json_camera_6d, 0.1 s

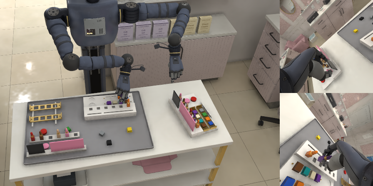R -105 30 1882, -33 76 56, 17 63 -76, 13, tips 15 33 124, 24 60 126, 6 62 125, -10 43 56, -22 42 51. L 182 -85 1890, -5 71 70, -12 -70 70, 21, tips 15 -22 124, 15 -72 125, 6 -44 74, -10 -40 66, -21 -39 60. Base. Camera 1468, 5 -70 -71
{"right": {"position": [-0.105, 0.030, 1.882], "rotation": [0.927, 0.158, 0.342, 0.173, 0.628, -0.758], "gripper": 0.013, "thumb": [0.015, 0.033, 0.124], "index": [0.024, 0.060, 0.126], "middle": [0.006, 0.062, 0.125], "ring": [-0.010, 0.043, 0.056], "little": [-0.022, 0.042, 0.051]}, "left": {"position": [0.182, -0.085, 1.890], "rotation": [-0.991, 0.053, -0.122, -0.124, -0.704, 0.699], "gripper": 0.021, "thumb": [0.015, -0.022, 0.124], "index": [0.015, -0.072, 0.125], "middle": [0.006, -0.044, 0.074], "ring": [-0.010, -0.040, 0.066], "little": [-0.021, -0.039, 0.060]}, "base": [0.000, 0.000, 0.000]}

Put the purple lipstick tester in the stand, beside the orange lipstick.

{"right": {"position": [-0.104, 0.033, 1.885], "rotation": [0.928, 0.154, 0.340, 0.174, 0.628, -0.758], "gripper": 0.000, "thumb": [0.016, 0.046, 0.120], "index": [0.023, 0.053, 0.123], "middle": [0.005, 0.056, 0.122], "ring": [-0.010, 0.042, 0.056], "little": [-0.022, 0.042, 0.051]}, "left": {"position": [0.181, -0.085, 1.890], "rotation": [-0.991, 0.053, -0.121, -0.123, -0.704, 0.699], "gripper": 0.021, "thumb": [0.015, -0.022, 0.124], "index": [0.015, -0.071, 0.125], "middle": [0.006, -0.044, 0.074], "ring": [-0.010, -0.040, 0.065], "little": [-0.021, -0.039, 0.060]}, "base": [0.000, 0.000, 0.000]}
